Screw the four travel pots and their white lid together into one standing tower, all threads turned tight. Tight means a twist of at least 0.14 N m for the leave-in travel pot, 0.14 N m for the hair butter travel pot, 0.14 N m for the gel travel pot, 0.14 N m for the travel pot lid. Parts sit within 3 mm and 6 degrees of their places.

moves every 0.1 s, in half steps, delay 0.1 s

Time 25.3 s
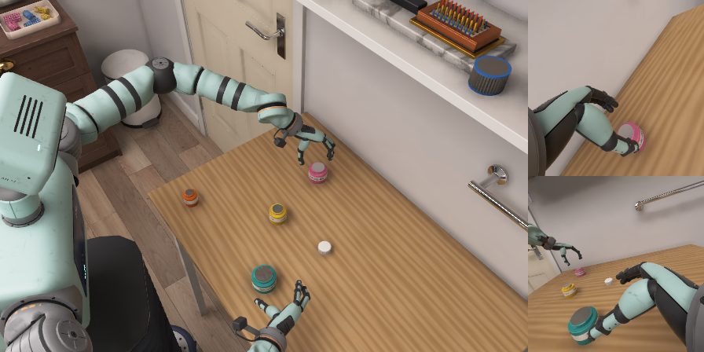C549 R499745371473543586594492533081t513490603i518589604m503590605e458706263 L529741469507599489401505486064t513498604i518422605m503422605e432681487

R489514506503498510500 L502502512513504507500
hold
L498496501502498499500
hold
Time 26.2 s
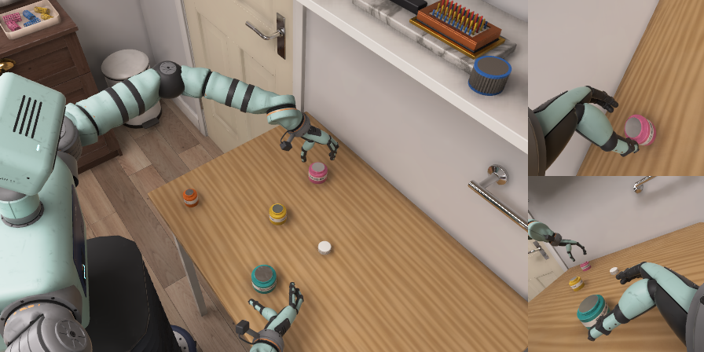C549 R497749373468538587594500535081t513490603i518589604m503590605e459708265 L530743472501600500401501490064t513498604i518422605m503422605e436680483

hold
hold
R499500498t500501500i500499500m500499500 L499510498
R500504500t500505501i500495501m500495500 L501524497501502502500
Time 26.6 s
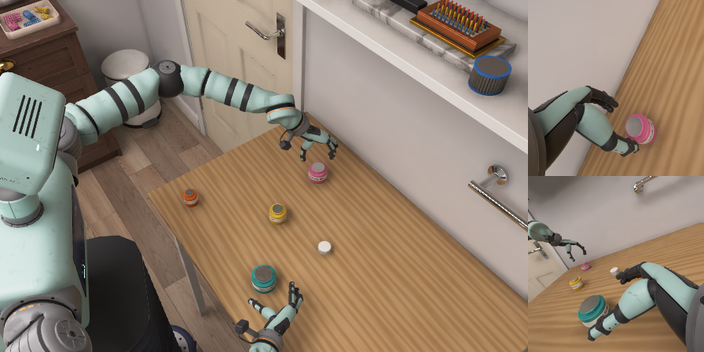C549 R497749373468538587594500535081t513490603i518589604m503590605e459708265 L530743473501600500401501490064t513498604i518422605m503422605e435680484

R496512508t500504501i500494501 L501542497
R493522519t500507501i500494501m500495500 L499556498t500496500i500503500m500503500
R487526533i500496500m500495500 L498548501t500494500i500509500m500508500
R481526546t500509501i500496501m500498500 L498532501t500494500i500511500m500511500
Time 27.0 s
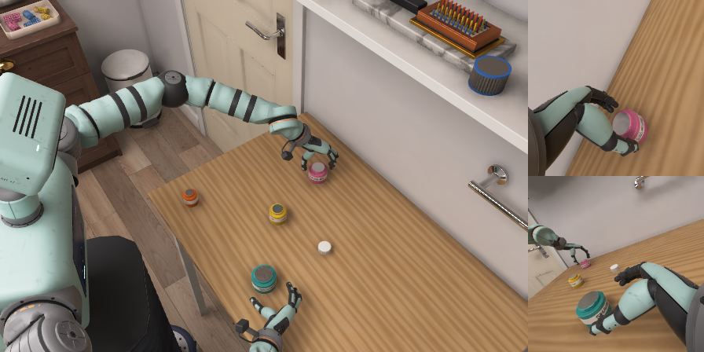C549 R496753376467537587594500535075t513496605i518582605m503584605e459712267 L530753472499600500400499491060t513497604i518424605m503424605e437686481

R478522551t500501500i500499500m500498500 L498514501t500494500i500505500m500505500
R480518548t500505500i500496500m500497500 Lt500494500i500499500m500505500
R484514536t500498499i500501499m500498500 Lt500493500i500504500m500501500
R490508522t500500499i500500499m500498500 Lt501482498i500512499m500506499
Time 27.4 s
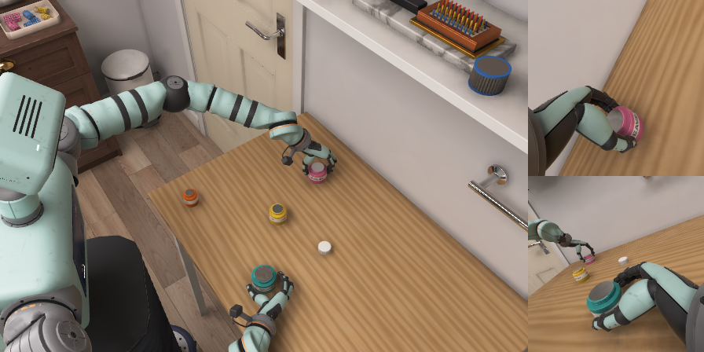C549 R492758387468537587594499535065t513501605i518578606m504581605e459721274 L531757472500600501400500491049t513492604i518430605m503431605e438689480

R493502511t500504500i500496500m500495500 Lt502471495i499520497m500510498
R495500506i500494500 Lt502469493i499520496m500512497
Rt500506500i500494500m500495500 Lt502469493i499520496m501513497
Rt500504500i500495500m500495500 Lt501472493i499519496m501512497
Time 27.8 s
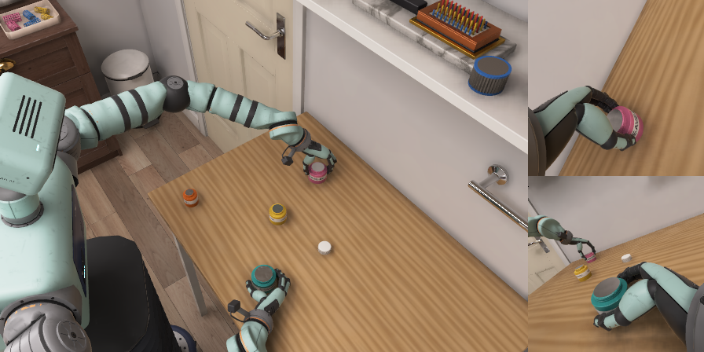C549 R491759389468538587594499535059t513504605i518575605m504576605e458724277 L531757472500600501400500491045t513490604i518433605m503432605e438689480

Rt500499500i500499500m500495500 Lt501474495i499517497m501511498
Rt500501500i500499500m499500500 Lt500478496i500515498m500509498
Rt500514500i500492500m500497500 Lt500481497i500512498m500507499
Rt501527497i500484499m500494499 L496498499t500484498i500510499
Rt502534493i500479497m501490498 Lt500486498i499509499m501506499
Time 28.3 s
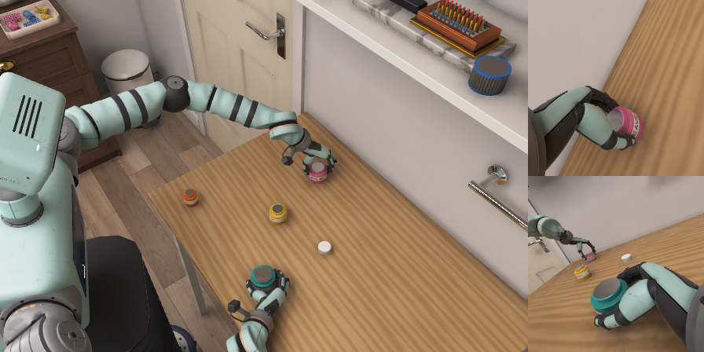C549 R491759389468538587594499535055t513505605i518573605m503574605e458724277 L531757472500600501400500491046t513490604i518433605m503432605e438689480

Rt502532493i499478497m500489498 L496496499t500488499i499508499
Ri499477497m500488498 L497490499t500486499i499509499
R497500499 L497480497499494498500t500483498i499511499m500507499
R497502499t502531493 L493464492500476500500t501479497i499512498m500508498
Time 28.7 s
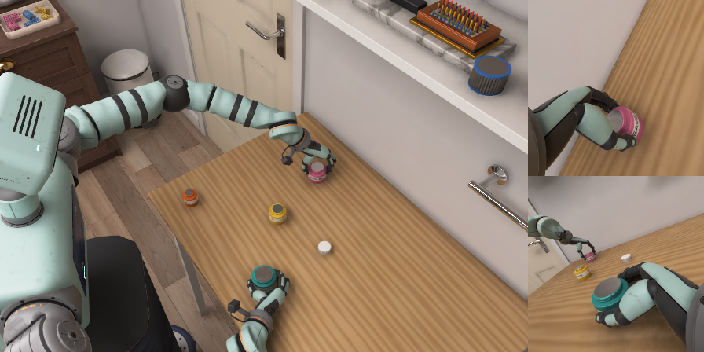C549 R491759389468538587594500535052t513508605i518572605m503574605e458724277 L531756472500600501400500491047t513491604i518433605m503432605e438688480

R497504499 L488450483500454500500t501477496i499514498m500509498
L480446462500430500500
L471448440500410500500i500513498
L461460416500402500500t502479496
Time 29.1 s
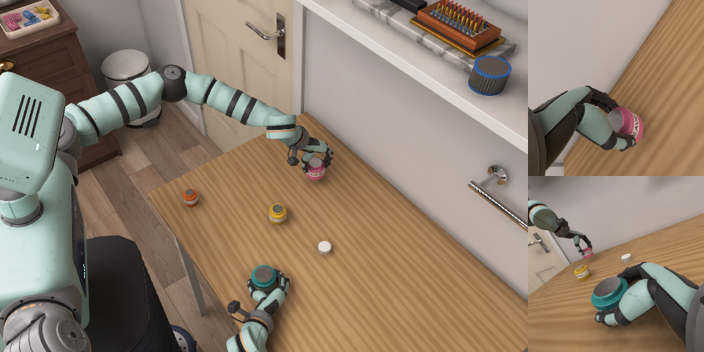C549 R491760389468537587594499535052t514508605i518573605m504574605e458725277 L528747468500600500409500458046t513491604i518433605m503432605e439679480

L453474397501400502500
L445486387503400501500t501480497i499512498m501508498
L442492382503400501500t501481498i499511499m501507499
L441496380501400502500t501482498i499510499
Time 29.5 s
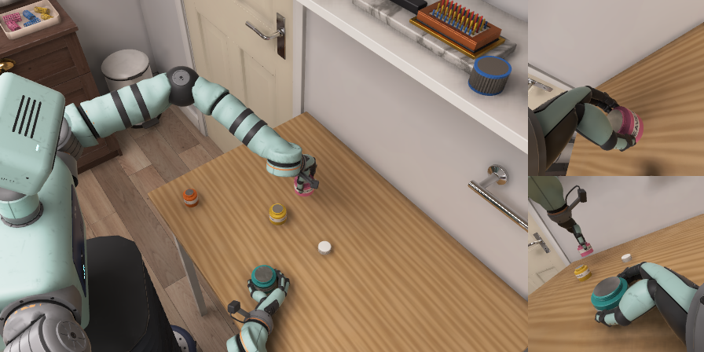C549 R491760389468537587594499535052t514508605i518573605m504574605e458725277 L519742447501600500463500407046t513491604i518433605m503432605e449671463

L441498380499402504500t501483498
L441498380499402503500
L439498381499400503500
L439498381499400503500
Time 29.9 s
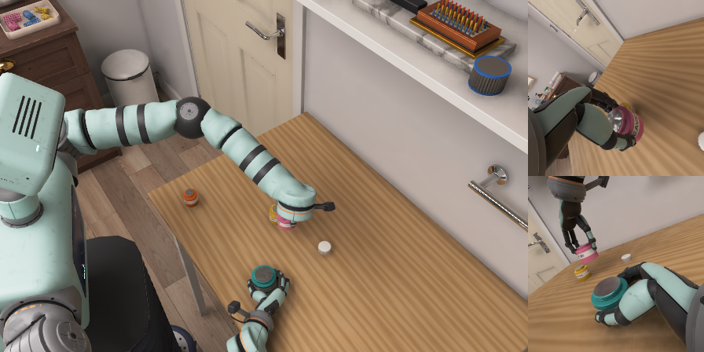C549 R491760389468537587594499535052t514508605i518573605m504574605e458725277 L506742421502600501538500407046t513491604i518433606m503432605e456674438

L443498386498402501500
L448498403498402501500e496546459
L457498423497400503500e496550493
L470500451496400501500
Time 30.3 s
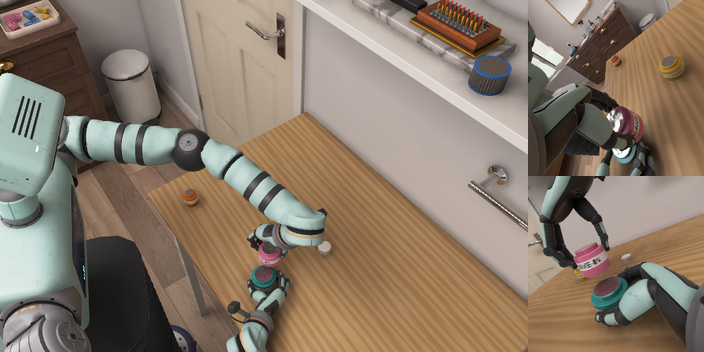C549 R491760389468537587594499535052t514508605i518573605m504574605e458725277 L495742396502600501591499459046t513491604i518433606m503432605e456682423

L481500473498402501500
L489498487498400501500
L495498497496400501500
L497502503496402501500e464596566
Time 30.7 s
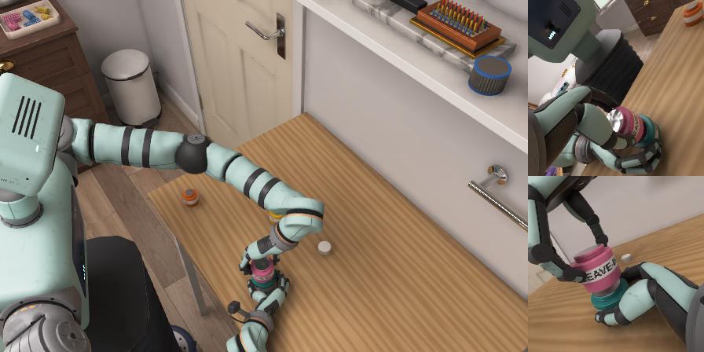C549 R491760389468537587594499535052t514508605i518573605m504574605e458725277 L491742388501600502595499533046t513491604i518433606m503432605e455694434

Rt499531493m500488498 L497504503498406501500
L499504503497428499500
L498502501497454499500
L498500501498476501500
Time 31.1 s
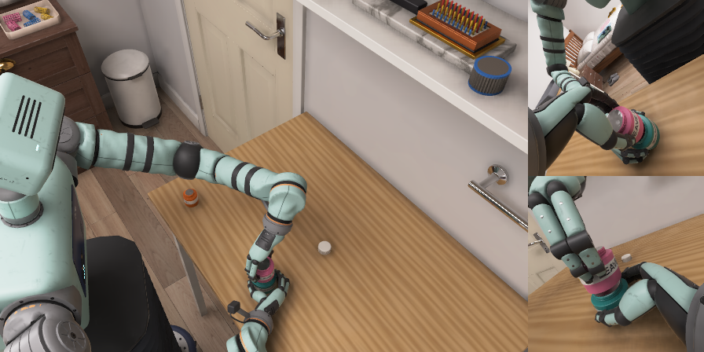C549 R491760389468537587594499535052t514508605i518573605m504574605e458725277 L491743389501600501554499584046t513491604i518433606m503432605e447713446

hold
hold
L498498501
hold
L498498501
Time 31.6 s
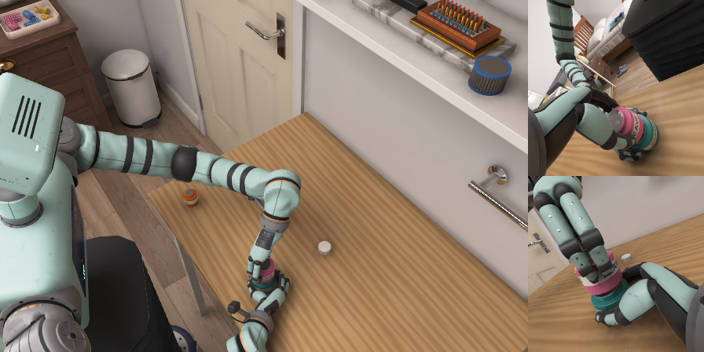C549 R491760389468537587594499535052t514508605i518572605m504574605e458725277 L491744389500600500545500590046t513491604i518433606m503432605e445716447

hold
L499498503
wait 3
L496502501
L497508503
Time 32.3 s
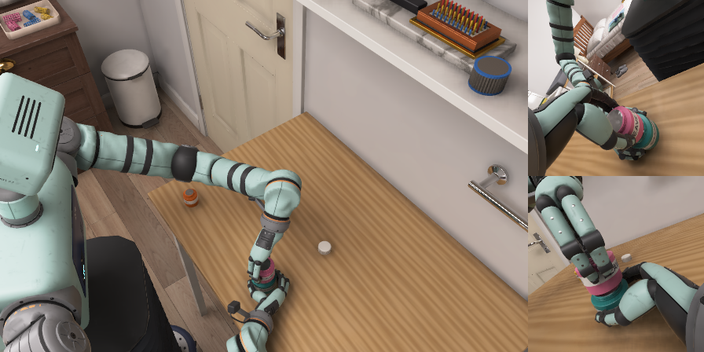C549 R491760389468537587594499535052t514508605i518572605m504574605e458725277 L491744389500600500545500589046t513491604i518433606m503432605e445716447

L497510503
L499508503t501484498i499510499
L498504501m500507499
L498502501500506500500
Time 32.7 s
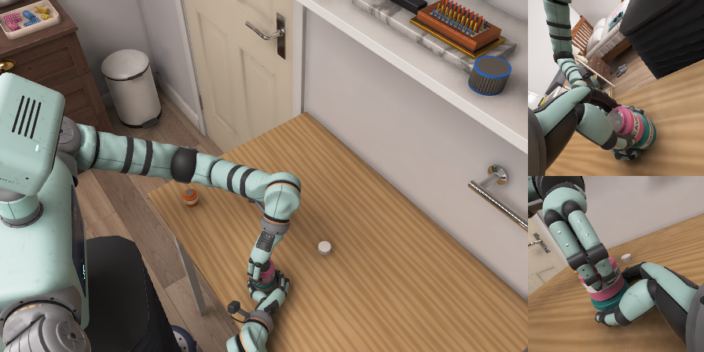C549 R491760389468537587594499535052t514508605i518572605m504574605e458725277 L491746389500600500545500589046t513491605i518433606m503432605e444717447

L498500501500540500500t500484498i499509499
L498500501500576500500
L499500503500592500500
L499500503500598500500
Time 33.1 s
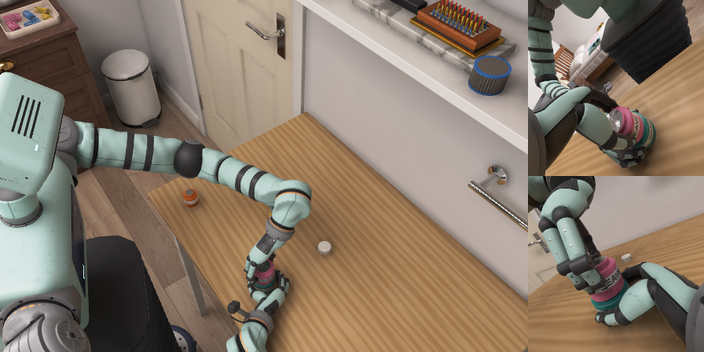C549 R491760389468537587594499535052t514508605i518572605m504574605e458725277 L491747389500600500576500565046t514492604i517433605m503433605e449709443

L499500503500600500500
L501500502500600500500t499484498m501505499
L500500500502600499500
L498500501502600499500
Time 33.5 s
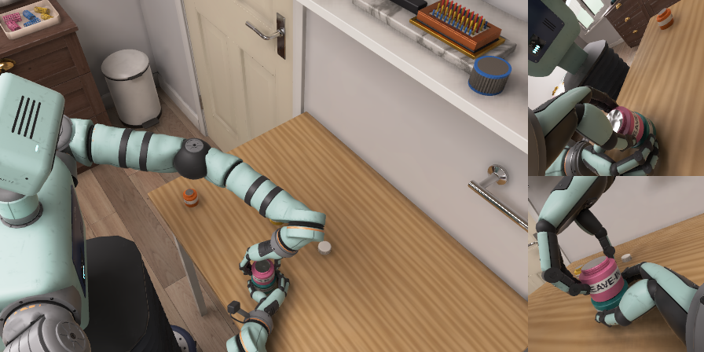C549 R491760389468537587594499535052t514508605i518572605m504574605e458725277 L491747390500600500600500495046t514492604i517433605m503432605e455691427

L499500503500600500500e498476461
L499500503500602500500
L498500501502602499500
L498500501502600499500
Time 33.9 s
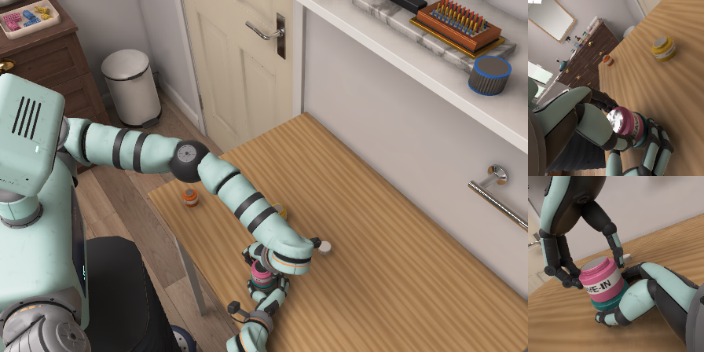C549 R491760389468537587594499535052t514508605i518572605m504573605e458725277 L492747390500600500568500427046t514492604i517433605m503432605e455684418

L498500501500600500500
L498500501500600500500e505476534
L498500501500600500500
L497500499500600500500
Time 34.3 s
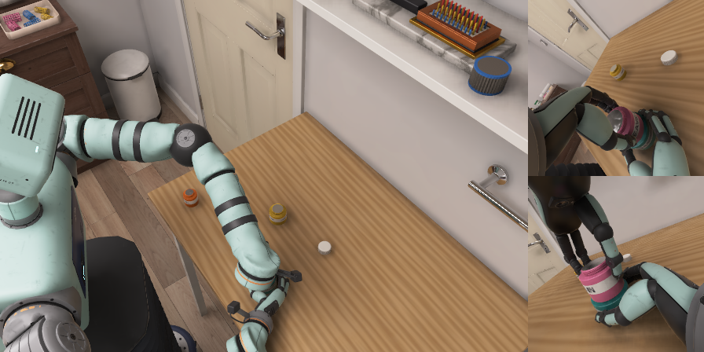C549 R491760389468537587594499535052t514508605i518572605m504574605e458725277 L492747389500600500497500400046t514492604i517433605m503432605e456676423

L497500499500600500500
L498500501500600500500
L498500501498600501500
L496500501498600501500
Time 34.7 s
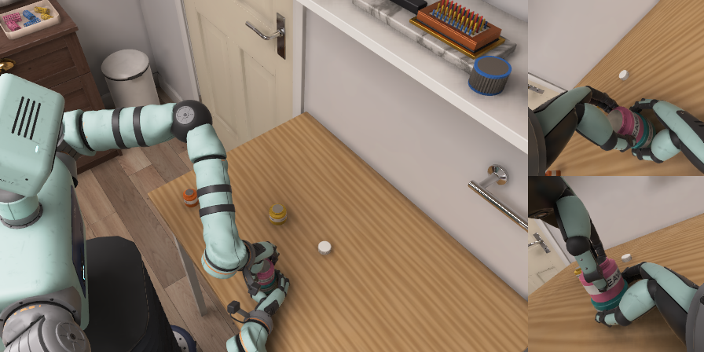C549 R491760389468537587594499535052t514508605i518572605m504574605e458725277 L492747389501600501428501430046t514492604i517433605m503432605e456670434

L496500501500598500500
R500502500 L496500501500600500500t498484498
L496500501498600501500
L496500501498596501500t498488499i500506499m501504499
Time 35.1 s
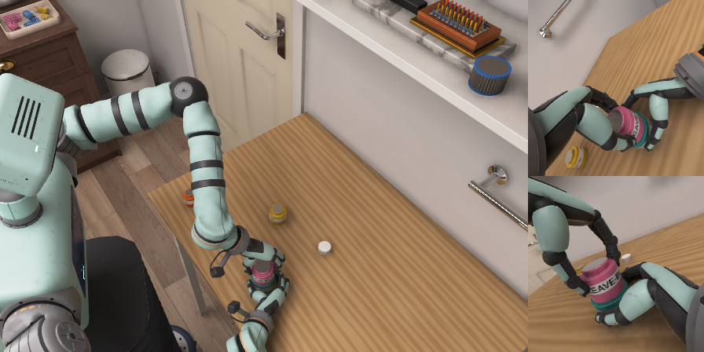C549 R491760389468537587594499535052t514508605i518572605m504573605e458725277 L492747388500600501400500500046t513492604i518433606m503432605e453667450

L496500501498584501500t500496500i500502500m500502500
L499500503498564501500t501501500i500499500m499500500
L499500503498536501500t501502500m500499500
Lt500502500i500499500m500498500
